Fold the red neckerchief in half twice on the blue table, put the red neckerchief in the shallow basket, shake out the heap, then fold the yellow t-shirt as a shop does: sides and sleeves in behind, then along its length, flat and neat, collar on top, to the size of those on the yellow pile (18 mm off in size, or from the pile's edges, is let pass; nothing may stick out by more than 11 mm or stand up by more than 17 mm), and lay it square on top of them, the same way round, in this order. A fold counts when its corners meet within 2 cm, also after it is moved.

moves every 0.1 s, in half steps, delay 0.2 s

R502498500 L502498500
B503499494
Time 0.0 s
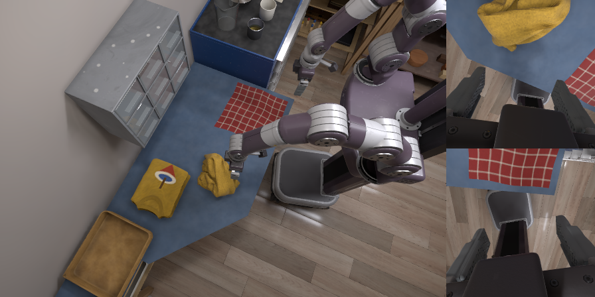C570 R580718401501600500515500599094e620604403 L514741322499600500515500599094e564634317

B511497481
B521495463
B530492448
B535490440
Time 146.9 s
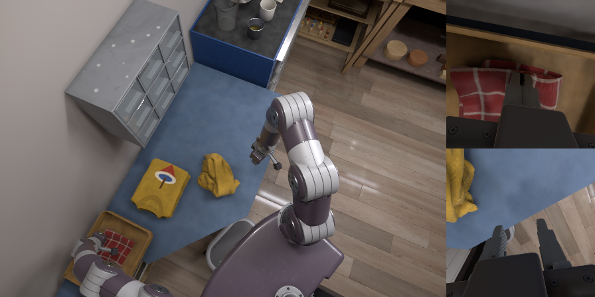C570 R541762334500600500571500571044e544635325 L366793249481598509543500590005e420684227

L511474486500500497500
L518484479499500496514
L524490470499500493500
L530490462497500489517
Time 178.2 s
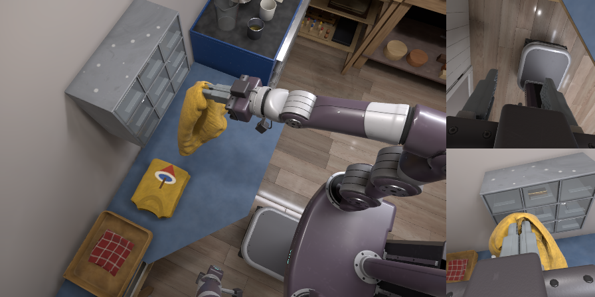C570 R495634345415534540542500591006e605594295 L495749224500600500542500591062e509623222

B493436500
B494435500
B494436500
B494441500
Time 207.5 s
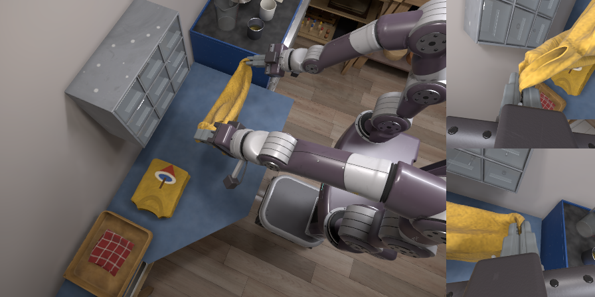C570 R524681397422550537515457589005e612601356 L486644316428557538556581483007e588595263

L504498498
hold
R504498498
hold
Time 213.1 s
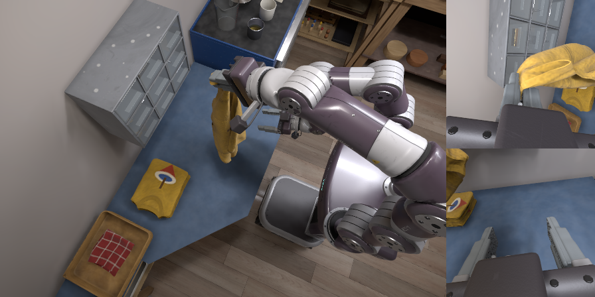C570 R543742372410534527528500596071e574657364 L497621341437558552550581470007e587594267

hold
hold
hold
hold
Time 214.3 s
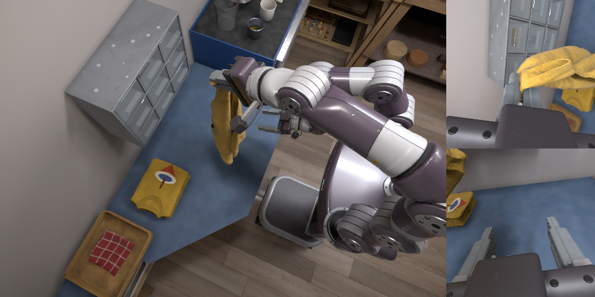C570 R543742372410534527528500596071e574657364 L497621341437558552550581470007e587594267

hold
hold
hold
hold
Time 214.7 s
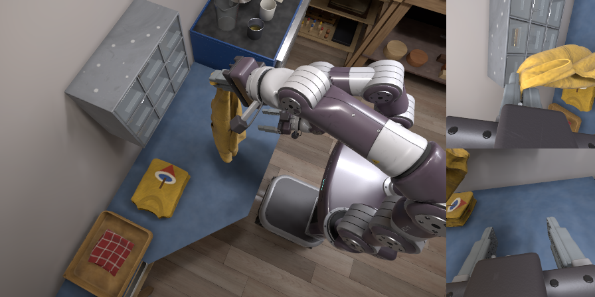C570 R543742372410534527528500596071e574657364 L497621341437558552550581470007e587594267

hold
hold
hold
hold
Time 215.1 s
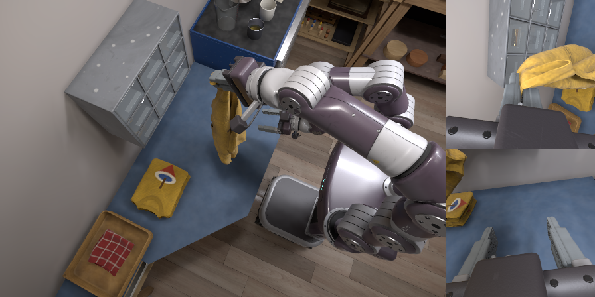C570 R543742372410534527528500596071e574657364 L497621341437558552550581470007e587594267

hold
hold
hold
hold
hold
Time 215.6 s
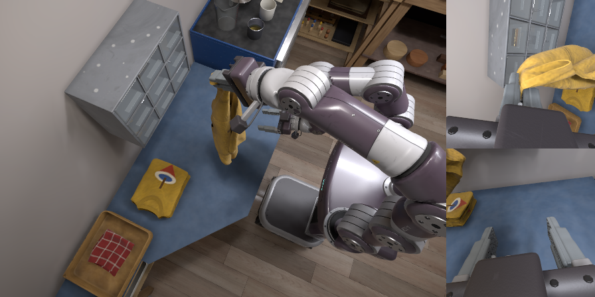C570 R543742372410534527528500596071e574657364 L497621341437558552550581470007e587594267

hold
hold
hold
hold
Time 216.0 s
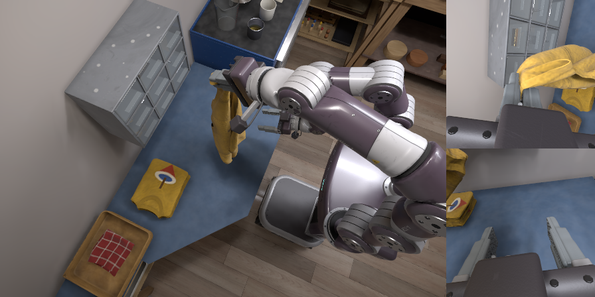C570 R543742372410534527528500596071e574657364 L497621341437558552550581470007e587594267

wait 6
R495504503500494500500
R486508509499486498497
R480510514498480496500
R478510515498476496500
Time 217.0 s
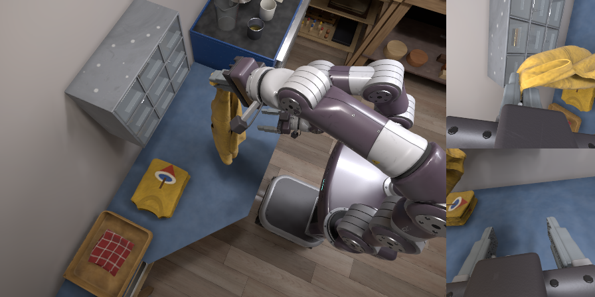C570 R541743373409535522524500597068e575658368 L497621341437558552550581470007e587594267

R476512516500472496500
R473512517500470496500
R471514518500468496500
R470516516499468494497
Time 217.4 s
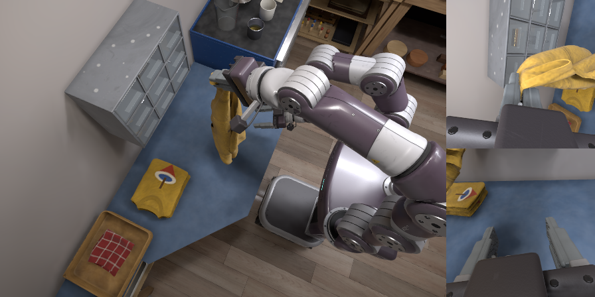C570 R535746376407537504505500600068e580656381 L498621341437558552550581470007e587594266

R469516519501468493500
R469516519502466495496
R469514519502466495500
R471514518502468495500
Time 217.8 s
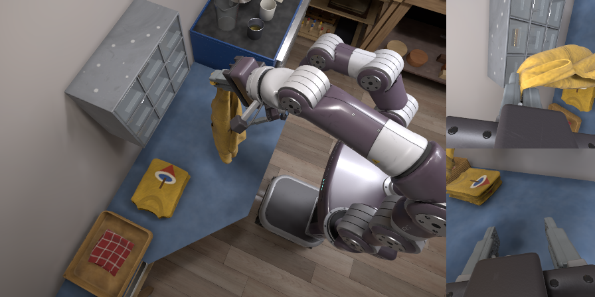C570 R528750380411541482480500598063e583657390 L498621341437558552550581470007e587594266

R473514517502472495500
R475514516502474495500
R477512513502476495500
R481510511503478496497
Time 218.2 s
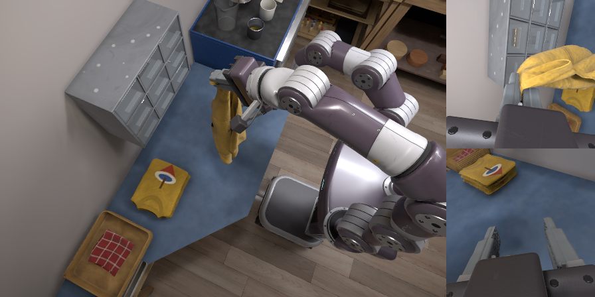C570 R521753385418544463459500591063e582661395 L498621341437558552550581470007e587594266

R485506509503482496500
R488504508501488497500
R495502503502494499500
R499500498
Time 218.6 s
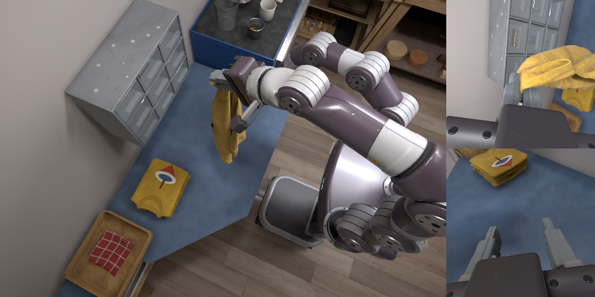C570 R517755387425547453446500584060e581665397 L498621341437558552550581470007e587594266

hold
hold
hold
hold
R503490496500496500500 L506500495
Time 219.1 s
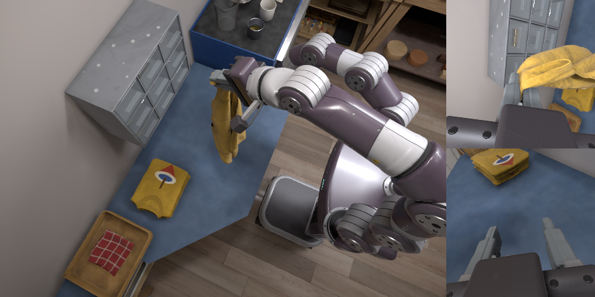C570 R517756387426547452446500584060e581665397 L498621341437558552550581470007e587594266

R504482494500492500500 L511504490
R503478492500490500500 L515506489
R502474490500488500500 L516508488
R502472490500486500500 L518508487
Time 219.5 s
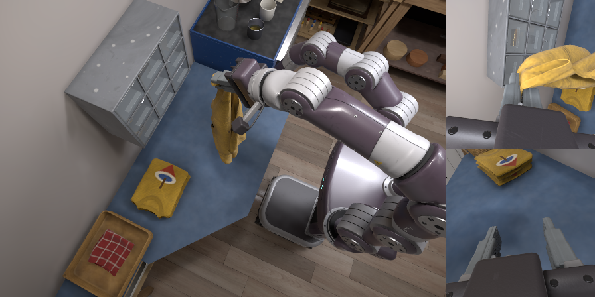C570 R517752386429547448441500581060e581663397 L500622340437558552550581470007e588594265

R502470490500484500500 L519510484
R502468490500484500500 L519512484500502500500
R504468489500484500500 L519510484
R504466489500484500500 L521510484
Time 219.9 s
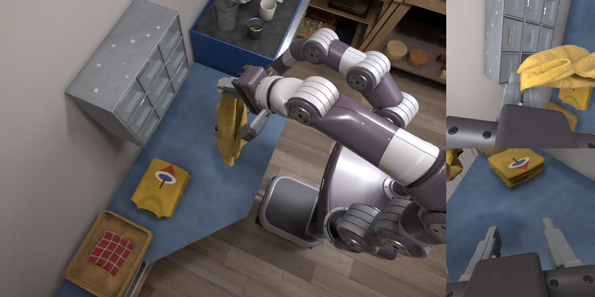C570 R517747385434547441433500574060e581659397 L503624337437557553549582470007e592594262

R504466489500484500500 L522510485
R504468489498484501500 L520510486
R502470490498484501500 L518510487
R502474490500486500500 L516508488
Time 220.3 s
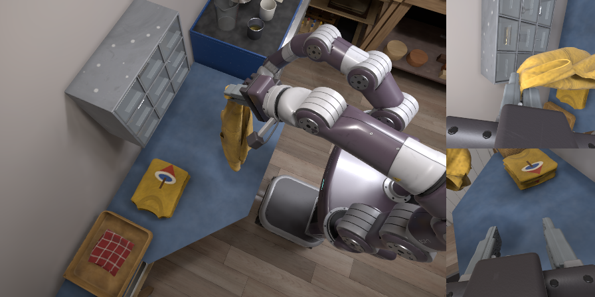C570 R518740383442547434425500566060e581655396 L507627335437557553549582470007e596594259

R503478492500488500500 L515508489
R503480492500490500500 L513506490
R502484495500494500500 L510504493
L506500495
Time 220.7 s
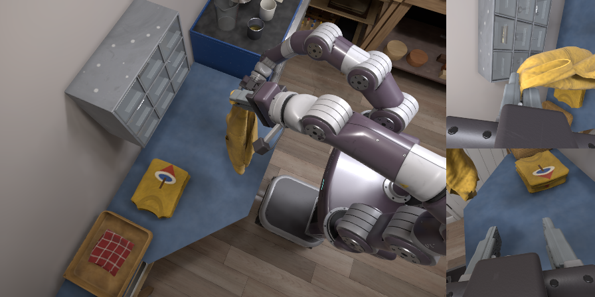C570 R518735381448547429419500559060e580653396 L509629333437557553549582469007e598594257

R501496497500498500500
hold
L502498499500502500500
hold
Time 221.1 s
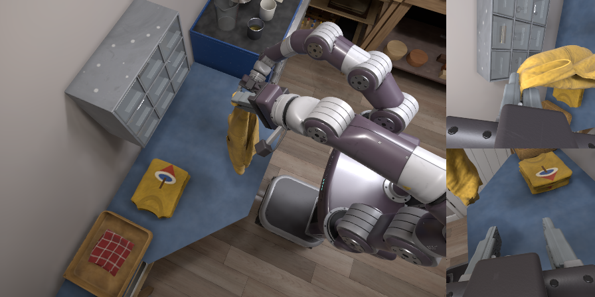C570 R518734381449547428418500557060e580653396 L510629332438558553549581469007e599594256

hold
hold
hold
L503498496
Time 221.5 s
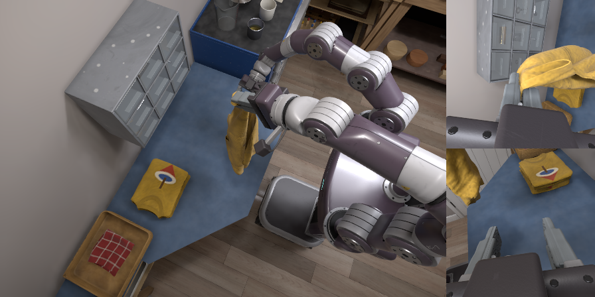C570 R518734381449547428418500557060e580653396 L510629332438558553549581469007e598594256

hold
L503498496
hold
L503498496
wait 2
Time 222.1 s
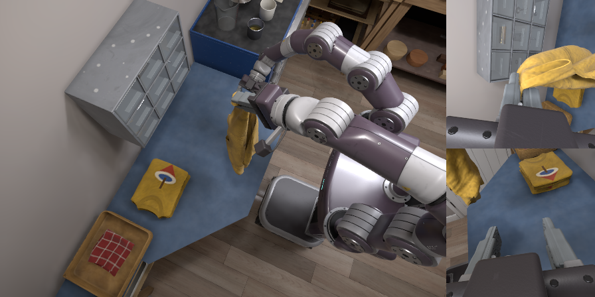C570 R518734381449547428418500557060e580653396 L510629332438558553549581469007e599594256

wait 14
R505496496499502503500 L502502499500504500500
R506496493495502504500 L502506499503510501500
R506494493494502505500 L502508499504514503500
R505494491494502505500 L502506499504516503500
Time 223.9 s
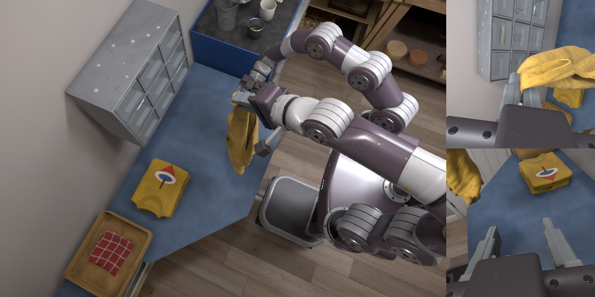C570 R518734381448546428419500558060e581653396 L510630333439558555548581468007e599594256

R506492489492502506500 L499508498504518503500
R506492489492504506500 L499510498504520503500
R508492489492504506500 L500510500504522503500e489496510
R508492489490504507500 L501508502504524505500e485496509
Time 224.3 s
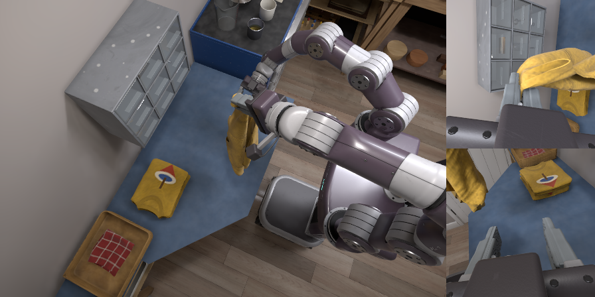C570 R519733379445539426420500560060e581654396 L510632333446555563542583464007e598594257

R507492488491504509500 L501510502504524505500e483498510
R507492488491504509500 L501512502504522505500e479502512
R507490488490504507500 L498510501506522504500e476502511
R508492489492504506500 L500510500505522502500
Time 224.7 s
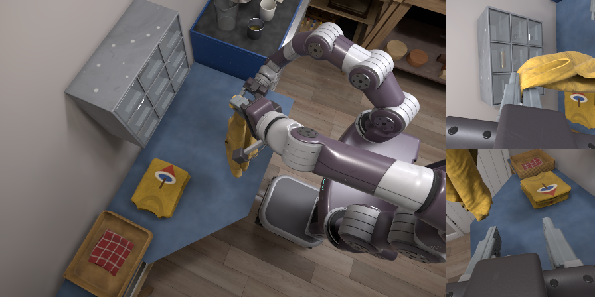C570 R521732377441531426422500562060e582655397 L509635333456552573534585460007e595594259

R506492490493504508500 L500508500505522502500e474512510
R506492490493502508500 L500506500504520503500
R506492490492502506500 L500506500503514501500
R506492490494502505500 L500504500503510501500
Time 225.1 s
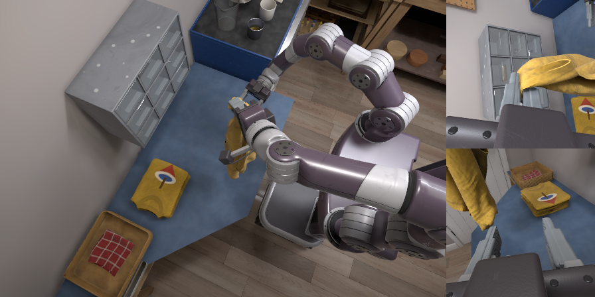C570 R522731375437524426424500565060e582656397 L509637334468548581526587459007e590596261

R506496490495502504500 L502502499500508500500
R504496494497502504500 L502500499500508500500
L500500500
R501498497498500501500
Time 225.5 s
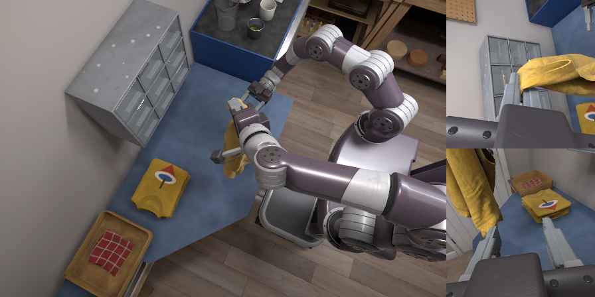C570 R523729373435518426425500566060e583657397 L508638334474547584522588457007e587600262

hold
hold
hold
hold
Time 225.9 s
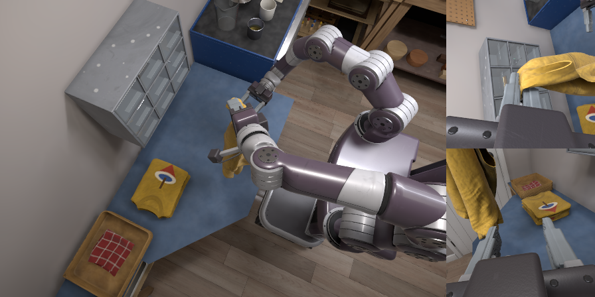C570 R523729373435517426425500566060e583657397 L508639335475547585522588457007e587600262

R502498499
hold
hold
hold
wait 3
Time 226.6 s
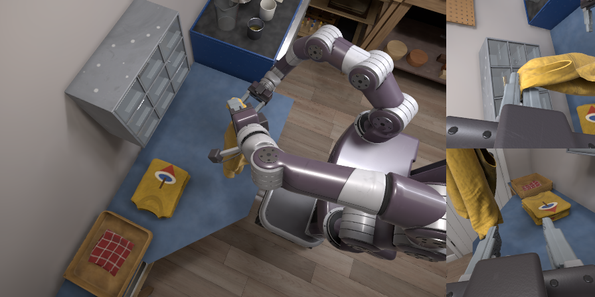C570 R523729373435517426425500566060e583657397 L508639335475547585522588457007e587600262

hold
hold
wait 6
R499498494500494500500
R495500489500490500497
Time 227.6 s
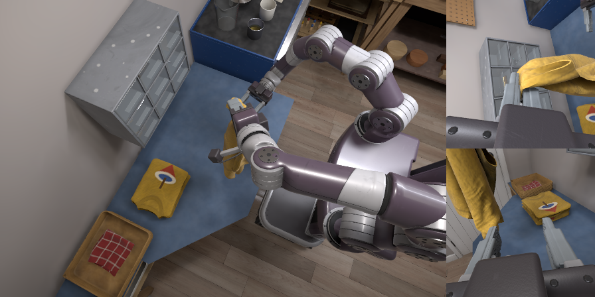C570 R523729373435517426425500566060e583657397 L508639335475547585522588457007e587600262

R490500487499486503500
R489500485498484501500
R490502483498482501500
R489502481498480501496
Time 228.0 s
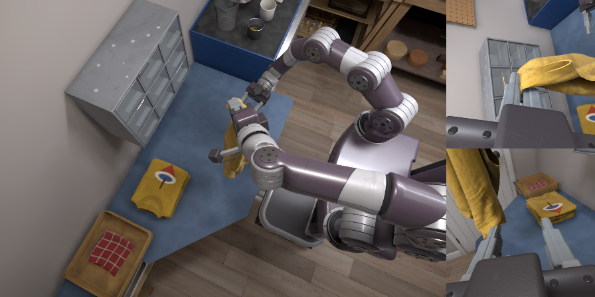C570 R521730371443516420419500558057e580660396 L508639335475547585522588457007e587600262

R486502480496478502500
R485500478496478502500
R486500480499480503500
R486500480499480503496
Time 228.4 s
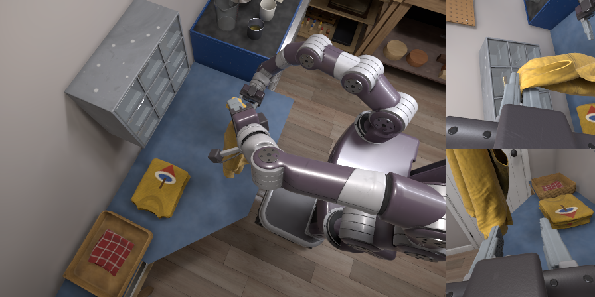C570 R517730367457514411410500544053e576667394 L508639335475547585522588457007e587600262

R487502482496480502500
R489502481496480502500
R488500484498484501500
R491500485498486501500
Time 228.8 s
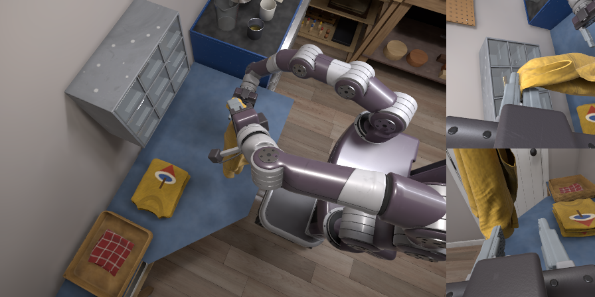C570 R515731363469512406405500531049e572676391 L508639335475547585522588457007e587600262

R492500488498488501500
R496500491498492501497
R499498494500496500500
R501498497
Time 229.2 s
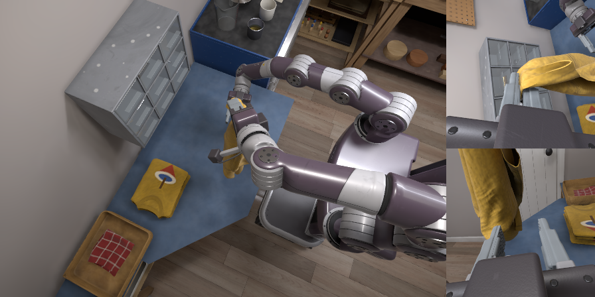C570 R512731361480511403402500520048e570683389 L508639335475547585522588457007e587600262

R502498499500500500500
hold
hold
hold
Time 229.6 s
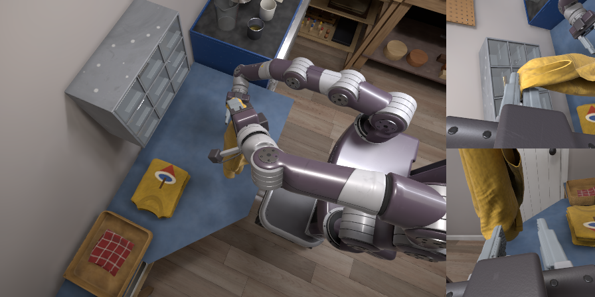C570 R512731360481511402402500519046e570684388 L508639335475547585522588457007e587600262

R497496488496500502500
R489494476492498502500
R485492467492498502500
R482492462490498502497
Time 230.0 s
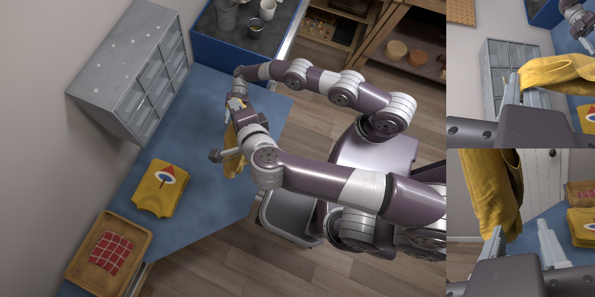C570 R510731357482507402402500518046e569686387 L508639335475547585522588457007e587600262

R480492458490498502500
R480492457490498502500
R479490455490498502500
R482492453492498502500
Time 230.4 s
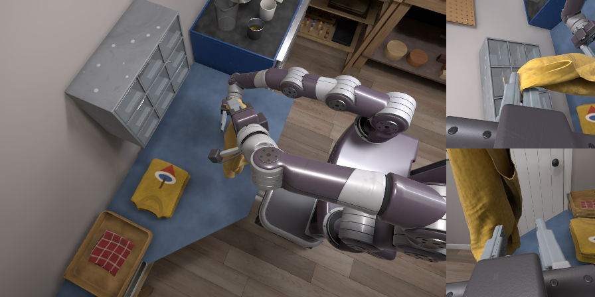C570 R506729349483500401401500517043e567690382 L508639335475547585522588457007e587600262

R483494450492498502500
R485494445492500502500
R488492437494500501500
R488492433494500501497
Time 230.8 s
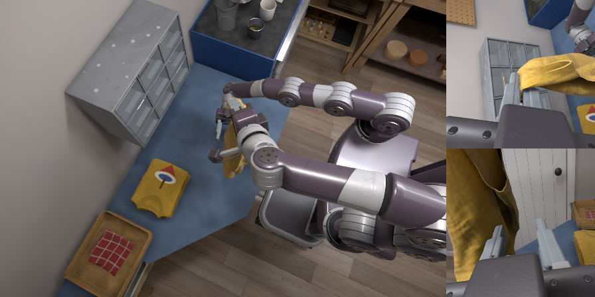C570 R502728339485494401401500515043e564694375 L508639335475547585522588457007e587600262

R492494435
R494494441496498502500
R497494455496498502500
R500496471
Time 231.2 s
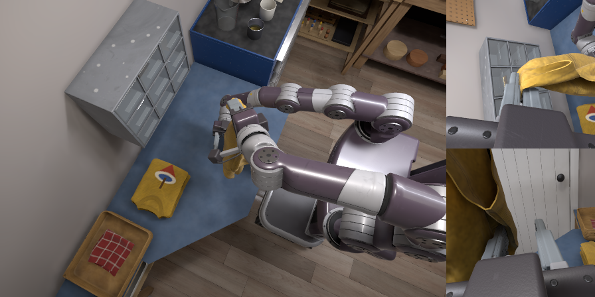C570 R500727325486490401401500514040e561692368 L508639334475547585522588457007e587600262

R503496488
hold
hold
R502498499
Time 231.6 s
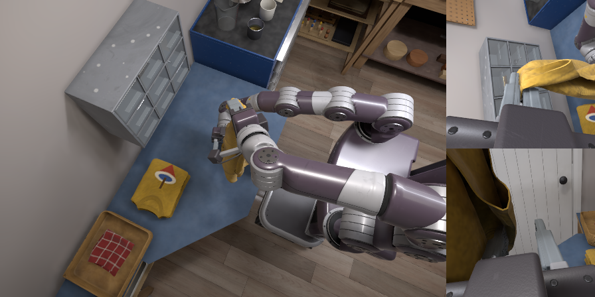C570 R499727321486489402401500514040e560691365 L508639334475547585522588457007e587600262

R502498499500500500494
R504498500
R504498500
hold
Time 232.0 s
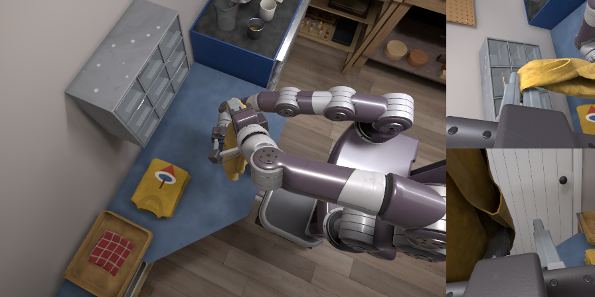C570 R499727321486489402401500514034e560691365 L508639334475547585522588457007e587600262

R504498498500500500487
R506498499
R508498498500500500488
R508498498
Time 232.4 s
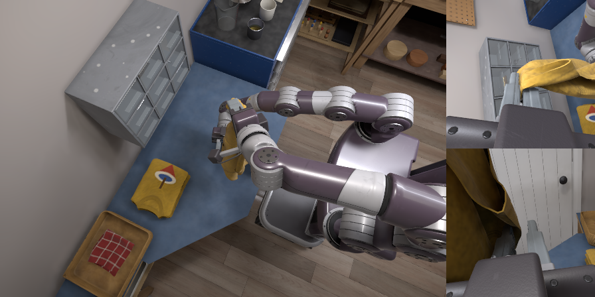C570 R500727321486489402401500514021e560691365 L508639334475547585522588457007e587600262

R506498499500500500497
hold
R504498498500500500506
R504498498500500500495
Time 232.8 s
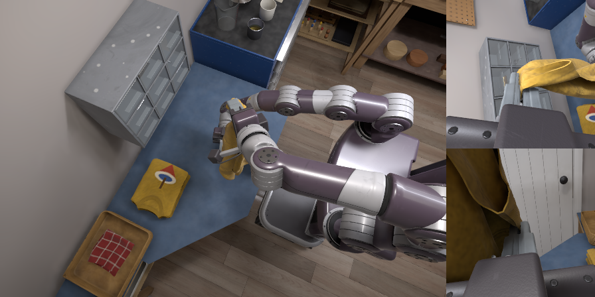C570 R500727320486489402401500514003e560690365 L508639334475547585522588457007e587600262

hold
R504498500
hold
hold
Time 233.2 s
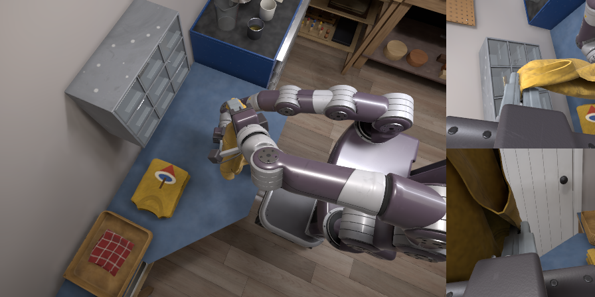C570 R501727320486489402401500514003e560689365 L508639334475547585522588457007e587600262

hold
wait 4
R502498499500500500516
hold
hold
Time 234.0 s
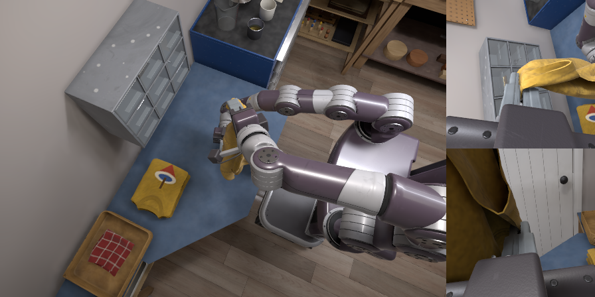C570 R501727320486489402401500514019e560689365 L508639334475547585522588457007e587600262

hold
R503496501501500502512
hold
hold
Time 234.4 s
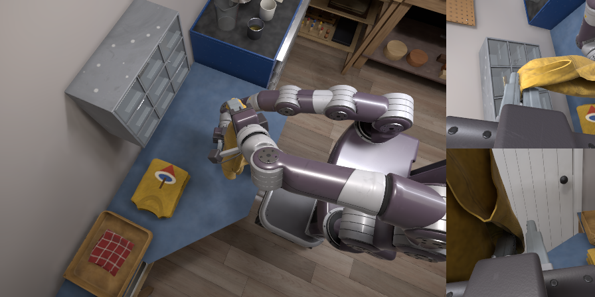C570 R501727320486490402401500514031e560689365 L508639334475547585522588457007e587600262

hold
hold
R502498495
R499496489
R499496483
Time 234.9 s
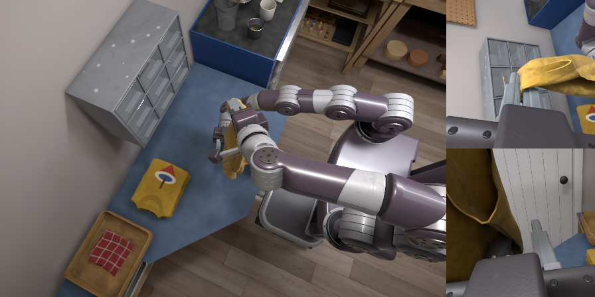C570 R500727320486490402401500514031e560689365 L508639334475547585522588457007e587600262

R500494480
R500494482
R500494487
R501496493
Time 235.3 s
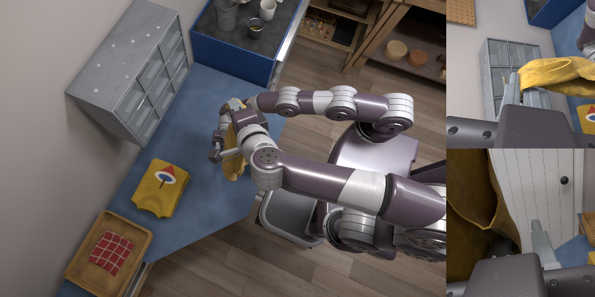C570 R500726316486490402401500514031e559688363 L508639334475547585522588457007e587600262

hold
R502498499500500500492
hold
hold
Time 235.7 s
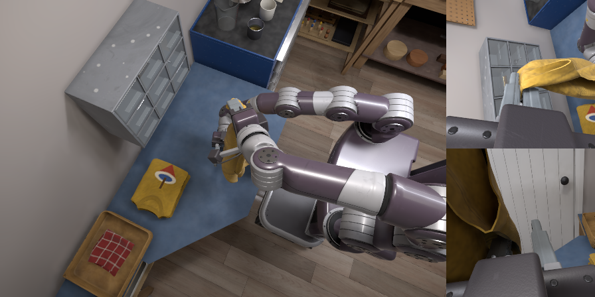C570 R500726315486490402401500514029e559688363 L508639334475547585522588457007e587600262

hold
R504498500500500500487
hold
R504496500500500500497
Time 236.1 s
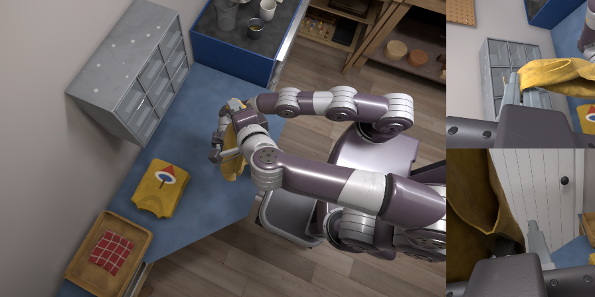C570 R500726315486490402401500514009e559688363 L508639334475547585522588457007e587600262

hold
R504498498
hold
hold
